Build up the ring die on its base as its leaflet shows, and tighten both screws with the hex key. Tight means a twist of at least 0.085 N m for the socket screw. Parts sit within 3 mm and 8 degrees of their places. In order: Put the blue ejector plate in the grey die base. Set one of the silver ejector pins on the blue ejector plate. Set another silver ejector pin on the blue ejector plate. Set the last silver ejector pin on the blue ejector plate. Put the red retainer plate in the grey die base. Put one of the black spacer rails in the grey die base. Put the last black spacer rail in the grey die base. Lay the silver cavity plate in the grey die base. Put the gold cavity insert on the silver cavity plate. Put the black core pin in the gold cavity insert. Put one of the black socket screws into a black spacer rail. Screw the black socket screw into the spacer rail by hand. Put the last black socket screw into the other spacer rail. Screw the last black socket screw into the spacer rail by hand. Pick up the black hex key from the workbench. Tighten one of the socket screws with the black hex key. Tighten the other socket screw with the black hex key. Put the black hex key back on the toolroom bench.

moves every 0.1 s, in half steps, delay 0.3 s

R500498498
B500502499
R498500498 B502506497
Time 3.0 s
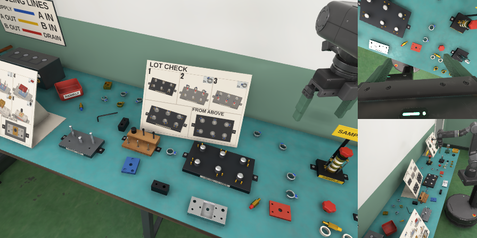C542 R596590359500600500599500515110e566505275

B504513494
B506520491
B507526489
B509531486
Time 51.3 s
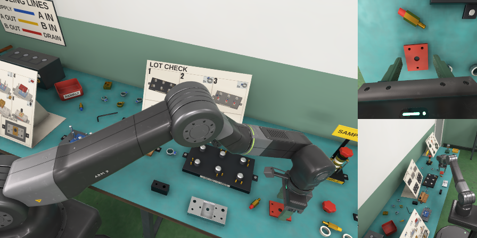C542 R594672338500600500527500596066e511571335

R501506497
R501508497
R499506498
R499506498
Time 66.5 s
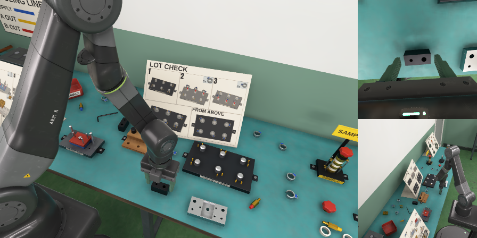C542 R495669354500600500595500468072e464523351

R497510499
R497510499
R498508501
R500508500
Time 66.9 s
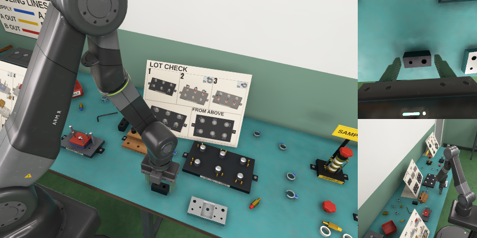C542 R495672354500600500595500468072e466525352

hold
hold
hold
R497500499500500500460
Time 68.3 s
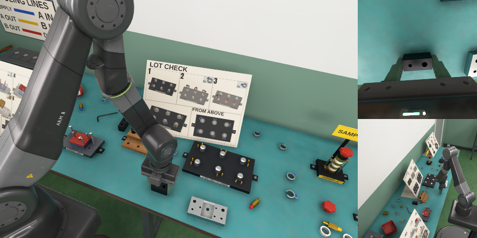C542 R495674354500600500595500468058e468527354

R497474499
R497450499
R492436502502498499500
R485432505500494500500
R473434514500488500500
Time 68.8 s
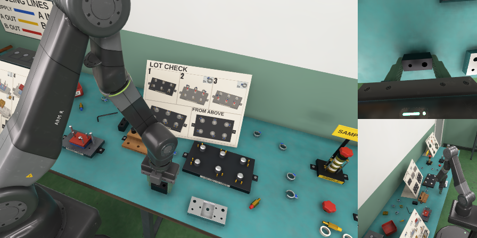C542 R495671354500600500595500468058e466526353

R459442521500482500500
R438452533500472500500
R415462545500460500500
R400476555500452500500
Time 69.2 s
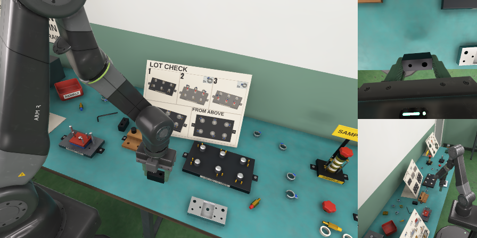C542 R492659355500600500596500472058e454516345

R393486558501448502500
R389490560501448502500
R388492559501448502500
R389492560501448502500
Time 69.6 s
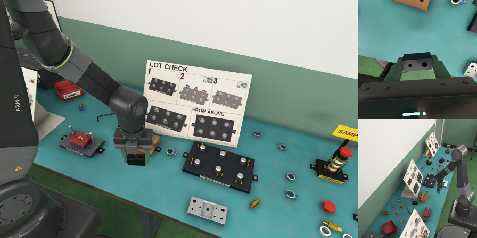C542 R472650366501600499600499505058e438510343

R389492560501446502500
R389492560501446502500
R389492560501448502500
R389490560501448502500
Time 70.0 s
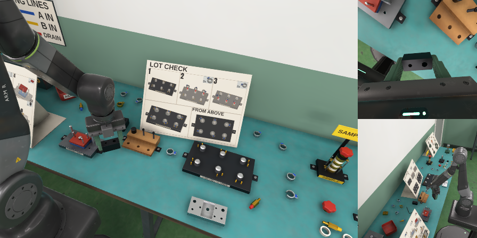C542 R449649380501600499590500543058e424508345

R392490561501446502500
R394494560501448502500
R398498556501452502500
R418504546501460502500
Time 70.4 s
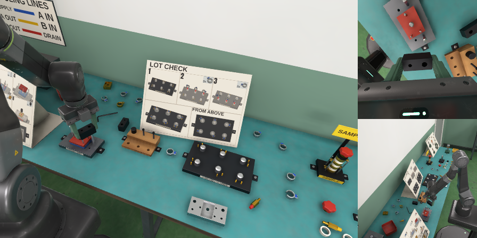C542 R425647393501600500566500575058e412509348

R444512531501472502500
R471522517501486502500
R490528507
R500522500500498500500
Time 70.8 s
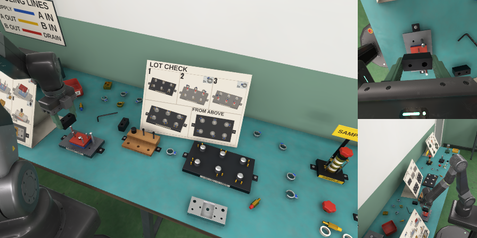C542 R405648404501600500538500592058e403511353

R501510497
R501502497
hold
R502498499
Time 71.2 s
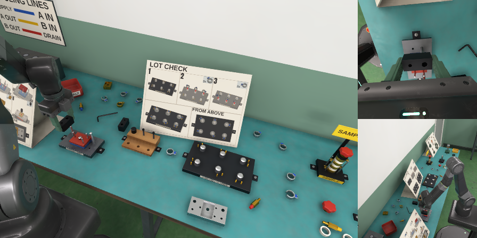C542 R402653405500600500534500594058e400514359

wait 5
R503498496
hold
hold
hold
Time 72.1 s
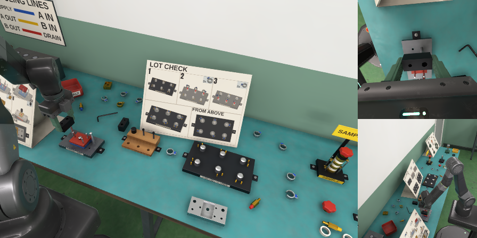C542 R402654406500600500534500594058e399515359

hold
R501500497500502500500
R501502497
R502506499
R502508499
R501508497
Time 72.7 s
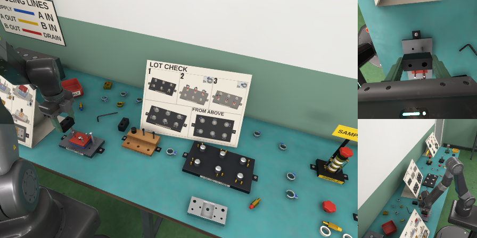C542 R403654405500600500535500594058e399515360

R501508497
R501508497
R501508497
R501506497
